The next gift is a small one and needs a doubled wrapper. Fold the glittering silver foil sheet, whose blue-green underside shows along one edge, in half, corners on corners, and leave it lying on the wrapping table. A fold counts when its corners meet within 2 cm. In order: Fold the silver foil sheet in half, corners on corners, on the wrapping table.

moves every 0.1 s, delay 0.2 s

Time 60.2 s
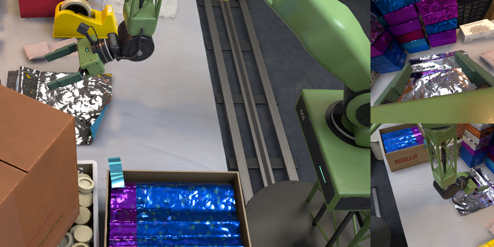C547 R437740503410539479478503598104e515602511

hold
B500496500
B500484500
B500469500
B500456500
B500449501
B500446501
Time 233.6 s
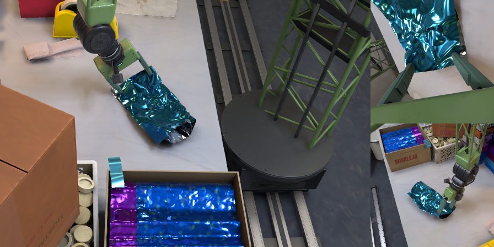C547 R496761523544587522421550464091e486592518

hold
hold
hold
hold
hold
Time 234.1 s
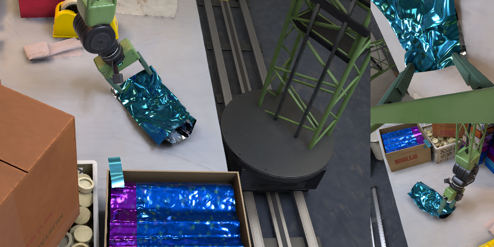C547 R496761523544587522421550464091e486592518

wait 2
R501503500499500502500
R502504500498500504500
R502505501497500506500
R502507501496500508500
R503508501495500510500
R502508501495500512500
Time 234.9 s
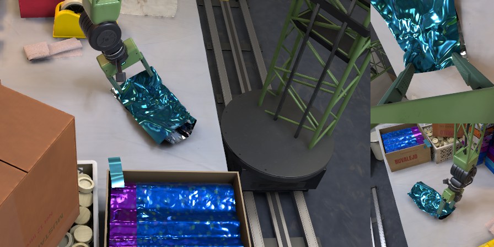C547 R497762523538591519417542463091e486590518

R502509501495500512500
R502509501495500512500
R502509501495500511500
R502509501495500511500
R501508500495500510500
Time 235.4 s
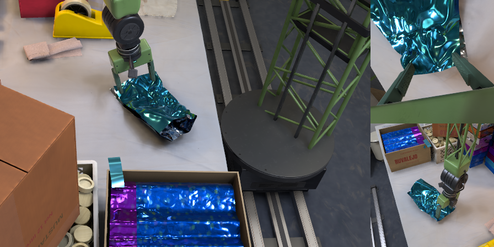C547 R497765523517598509411519459091e487587518

R501507500496500509500
R501505500497500506500
R500504500498500504500
hold
hold
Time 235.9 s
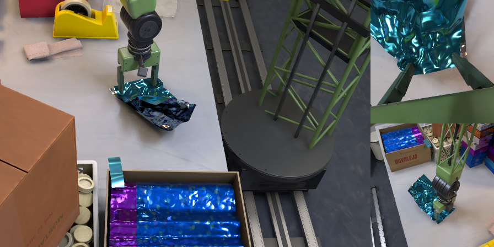C547 R498768524501600500409501459092e487589518

hold
hold
hold
hold
hold
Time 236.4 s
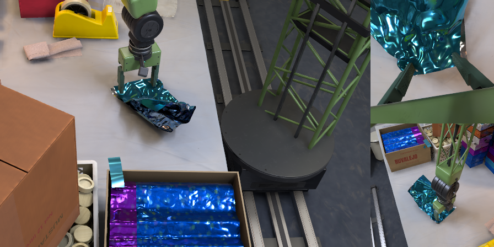C547 R498768524500600500409500459091e486589518

hold
hold
hold
R500494500
R500484500
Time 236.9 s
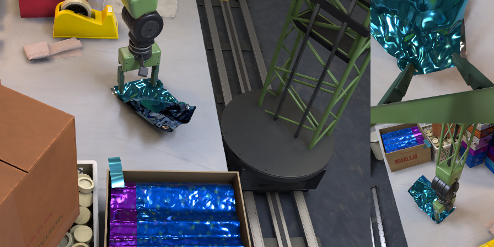C547 R498768524500600500409500459091e486589518

R500471499
R502462497
R506459489500499500500
R511461479500498501500
R516471467500496501500
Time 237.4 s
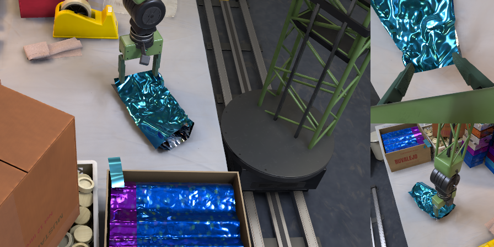C547 R498754523500600500409500459092e489578519

R519482459500495501500
R520490454500495501500
R520494454499495501500
R517497458499495501500
R513498465499496500500
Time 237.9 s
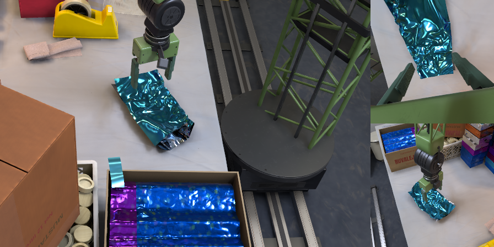C547 R508743503498600499412498452092e504564503

R509499474500497500500
R505500482
R502500491499499500500
R501500497
hold
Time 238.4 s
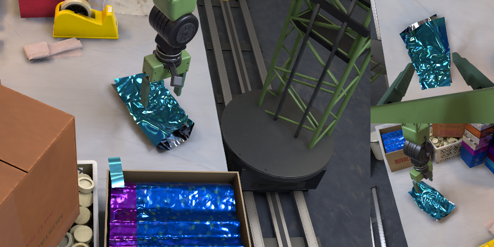C547 R514742488497600499415497447092e515563489

hold
R504500500499500503492
R508500499497500505500
R513501498495501508500
R516502497494501511500
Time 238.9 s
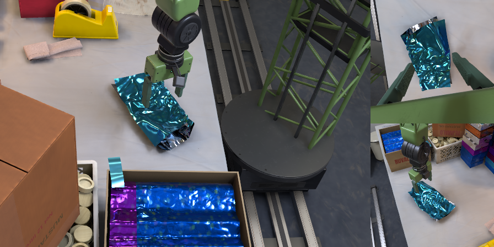C547 R515742488495600497416494447088e516563488

R520503496493501513500
R523505496492501515500
R529508496491501515500
R532510494492501515500
R525515492492501515500
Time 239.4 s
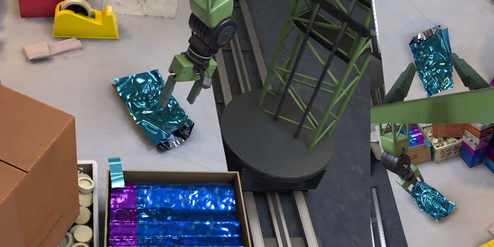C547 R526743487473595483419468451084e522569478

R513520492493501514500
R498523492495501510500
R489522492496500506500
R487519494
R491515496
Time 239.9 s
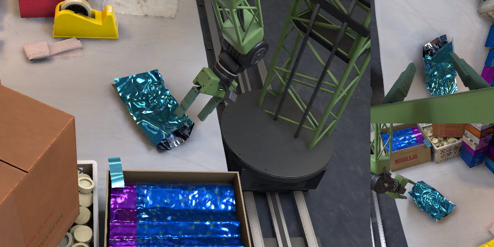C547 R532754482452583472428445458084e532597461

R493511496
R494510497
hold
R500502499
hold
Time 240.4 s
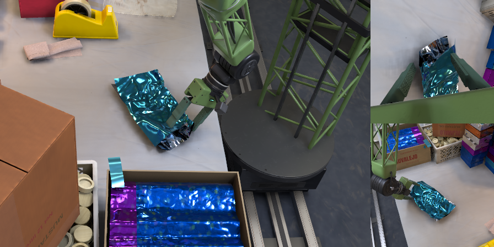C547 R529760480452583471429444458084e529602462

hold
R498505500501500500468
R497509499501500499500
R497509498
R497507498
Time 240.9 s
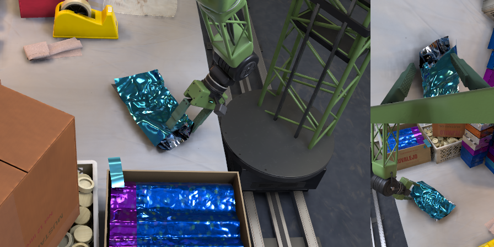C547 R529761480452583472428445457078e529603462

hold
hold
hold
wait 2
R501502501497500506474
R503503502493500512500
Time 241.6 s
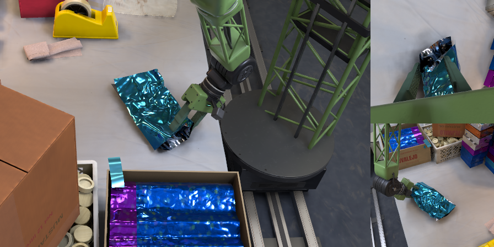C547 R528764480453584472428445457052e529605462

R505504502492500514500
R503502501493500513500
R502501501496500509500
R501501501498500504500
hold
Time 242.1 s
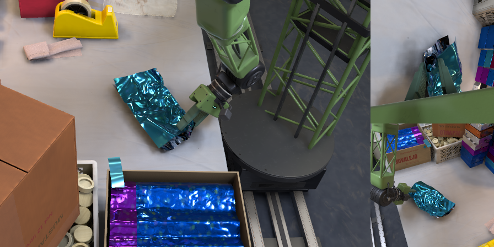C547 R529765480439571464439429464026e532620457

hold
hold
hold
hold
hold
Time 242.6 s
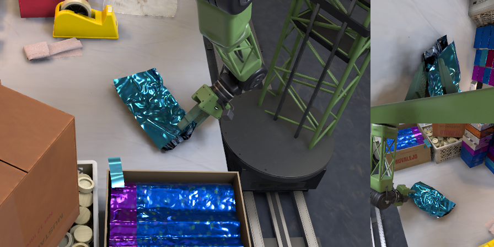C547 R529765481437568463441427465026e533623457

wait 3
R501502500498500503490
R502504501496500507490
R503506501496500507490
R502504501497500506491
R501502501498500504492
hold
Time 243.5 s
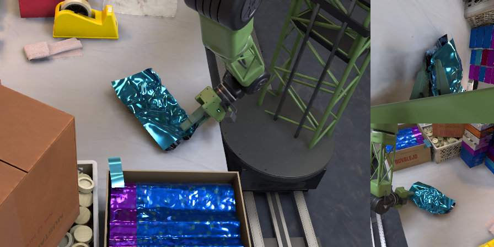C547 R530767481432561460447421469013e535631455

R500500500500500500497
hold
R500500499500500500505
hold
R500500500500500500497
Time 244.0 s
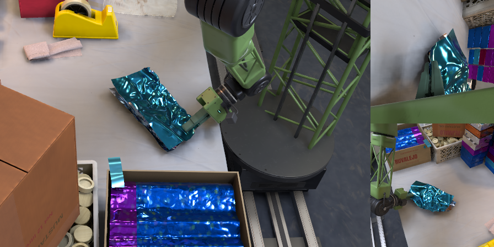C547 R530767481430559459449419470002e536634455

hold
R500500500500500500505
hold
R500500500500500500497
hold
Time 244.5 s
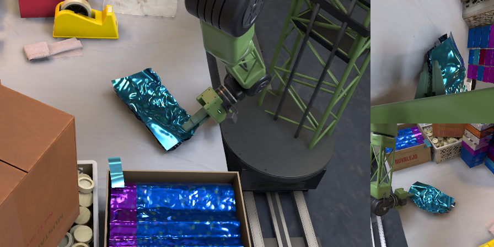C547 R530767481430559459449419470004e536634454

hold
R500500500500500500505
hold
R500500500500500500497
hold
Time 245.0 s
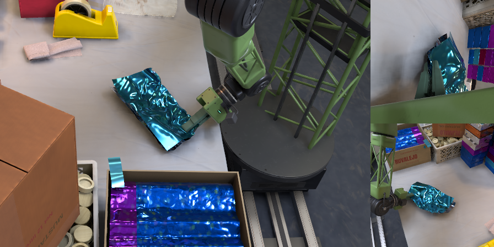C547 R530767481430559459449419470004e536634454

R500500500500500500505
hold
hold
hold
hold
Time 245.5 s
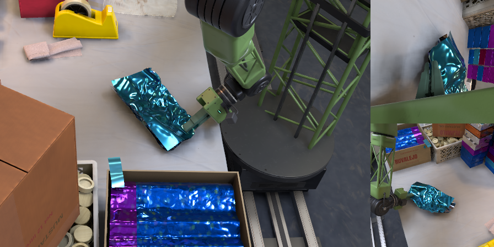C547 R530767481430559459449419470002e536634454

R500500500500500500497
hold
hold
R500500500500500500505
R500498500502500497500
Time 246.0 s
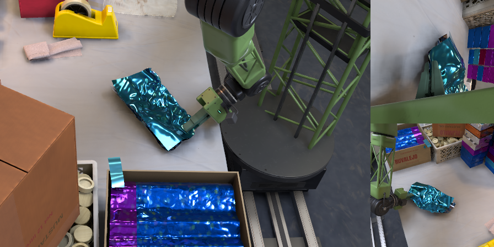C547 R530767481430559459449419470002e536634454

R500495500503500494500
R500495500502500495497
hold
R500501501501500499505
hold
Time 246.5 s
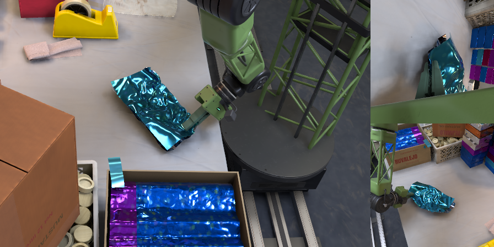C547 R530765481434564461445423468002e535628455

R500500500500500500497
hold
hold
R500500500500500500505
hold
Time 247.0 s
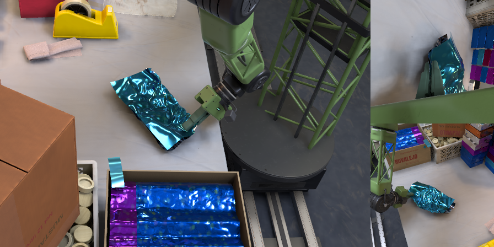C547 R530766481434564461444424467002e535628455

R500500500500500500497
hold
hold
R500500500500500500505
R500499500500500500540
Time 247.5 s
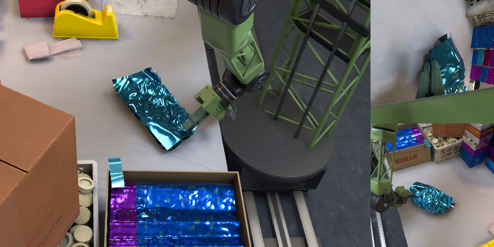C547 R530766481434564461444424467002e535628455

R499497500501500498540
R499493499503500495538
R503486501504500493500
R509481504505500491500
R512477507505500490500
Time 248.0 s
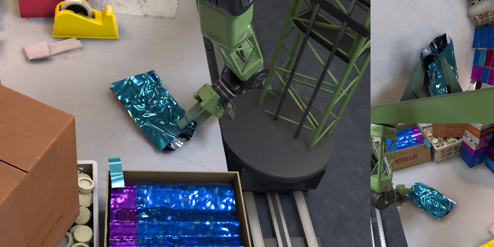C547 R530763481437568463441427465044e534623456

R513475509506500489500
R509476507507500487500
R502478504508500485500
R494481501509500484500
R487484499509499484500
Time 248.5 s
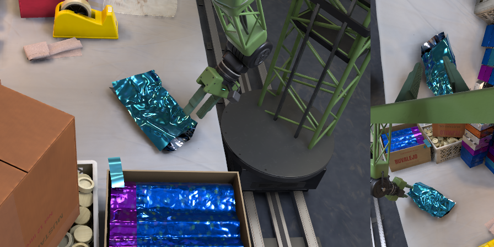C547 R535751485452583472428445458048e533599459

R482488497508499485500
R478492497507499487500
R481495497505499491500
R486497497503500494500
R493499498502500497500
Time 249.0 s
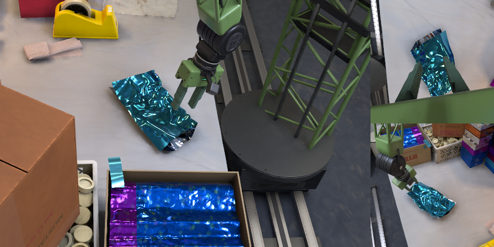C547 R527745484475596485418471450048e526572473

R497500499
hold
hold
R501500499501499498528
R502500497503497495500
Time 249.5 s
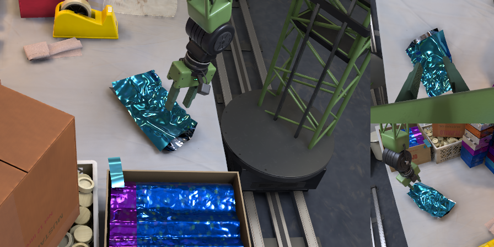C547 R524744483479597487417476449048e524569477

R503499495505495492500
R504499493507494491500
R505500492508493489500
R505501491508492487500
R503501491509491487500
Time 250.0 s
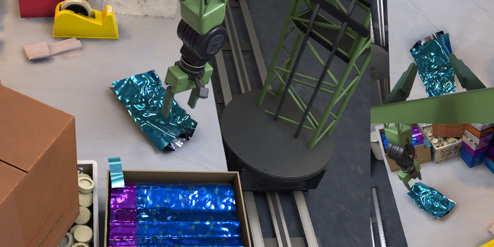C547 R526744480491599495420490441076e525566477

R502501491510491488500
R502503489509491488500
R502505488509491487500
R502506489509491487500
R501507490509491488500
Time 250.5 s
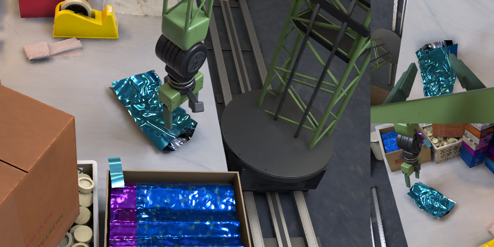C547 R528745475516598515433522429076e527569474

R502509492509492487500
R503510494509493487500
R503510496508495488500
R503510498506496491500
R502512500504498495500
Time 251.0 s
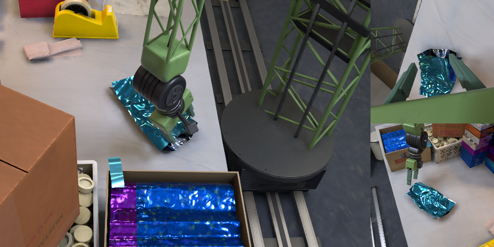C547 R529749471532589533450546426076e527579470

R502514502
R501514503
R500511503
R500506502
hold
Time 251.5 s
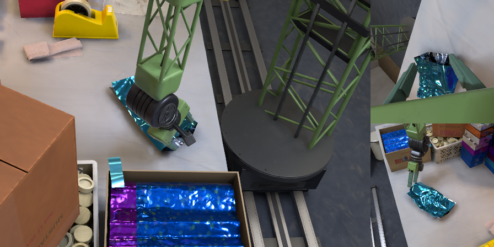C547 R530756471537585539455552428076e525590468

hold
hold
R500507501
R499513503499500500500
R499515503498500501500
R500511501497501504500
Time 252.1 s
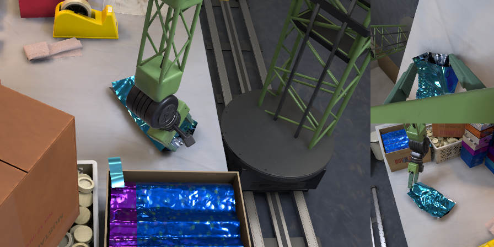C547 R530758472536585538455552428076e525592468

R502508500494502507500
R502507501493502509500
R502507501493501508500
R502506501494501507500
hold
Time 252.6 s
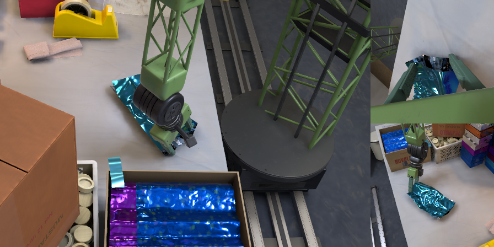C547 R530763473529591530449542425075e525592468

R501503500499500501500
hold
hold
hold
hold
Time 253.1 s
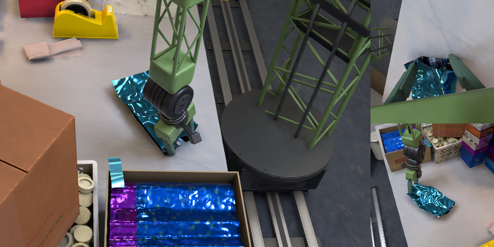C547 R531764473523594524446533423075e525590468

R502503501497501503508
R503505502494501507500
R502505502494501507500
R501505501495501505500
R501504501
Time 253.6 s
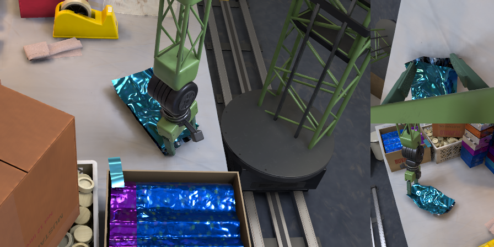C547 R531765473518596520443527422083e526588468

hold
hold
hold
hold
hold
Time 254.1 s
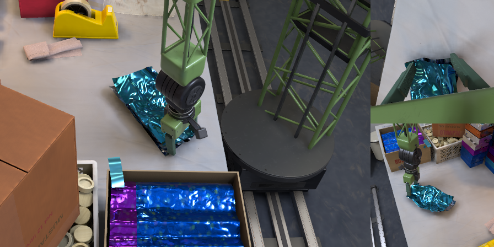C547 R531766474514598514442520421083e526588468

hold
R502503501498501502507
R502504502496501505500
R502505503496501506500
R503506501495502505500
R503505500495502505500
R502505501495501504500
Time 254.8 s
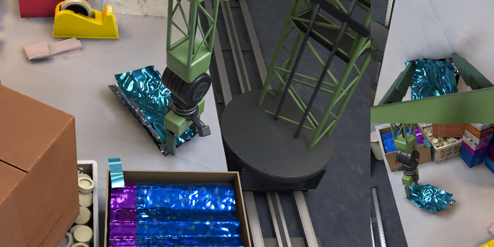C547 R532766474508599509440512421089e526588468

R500504500496500504500
R500503500498500502500
hold
R500502500
hold
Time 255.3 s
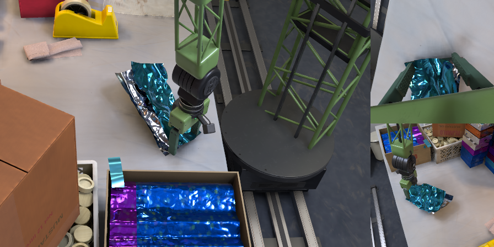C547 R532768474500600500438500422090e526589467

hold
hold
hold
hold
hold
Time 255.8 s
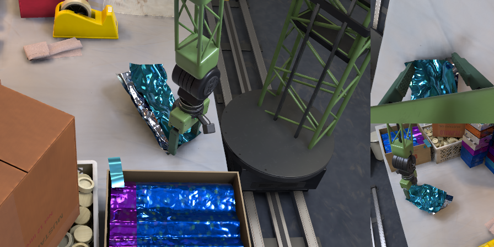C547 R532768474500600500438500422089e526589467

hold
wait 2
R500495500
R500487499
R501477499499502501500
R501471499499504501500
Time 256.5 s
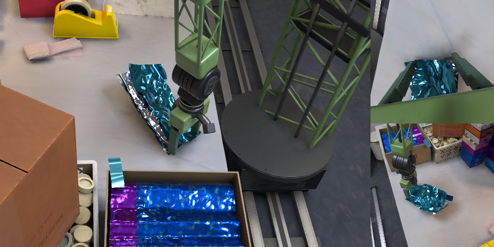C547 R532766474500600500438500422090e527587468

R500468500499506501500
R498468501498508501500
R494471506497509502500
R489476510497510502500
R489483510498508502500
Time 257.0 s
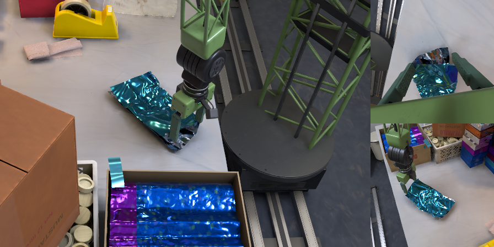C547 R532752474498600498431497427090e529573470

R492490508499505501500
R496495504500503500500
R498499501500501500500
hold
hold
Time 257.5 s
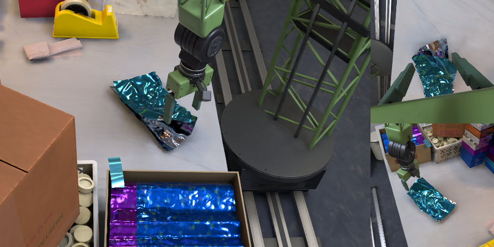C547 R528744478495600495423493437090e526565477

hold
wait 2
R501502496
R503505492
R504506490
R505506489
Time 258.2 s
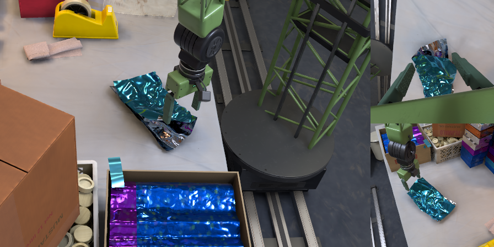C547 R528744478495600495423493437090e527566476

R504505490
R503505491
hold
hold
hold
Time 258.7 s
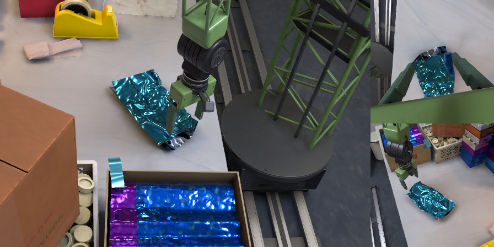C547 R530747472495600495423493437090e530569472

hold
hold
hold
hold
hold
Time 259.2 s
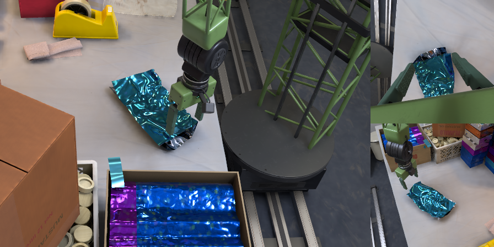C547 R530747472495600495423493437090e530569471

R498500500498500502462
R495501500496499505500
R492502501494499507500
R490503501492498509500
R490505502490498511500
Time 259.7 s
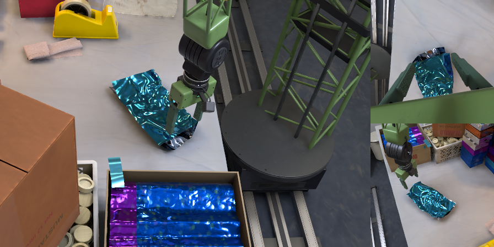C547 R529748472492599492424489436081e530569472

R491507501489498513500
R494509500489498512500
R497512500490498511500
R499515500493499508500
R501516500496500505500
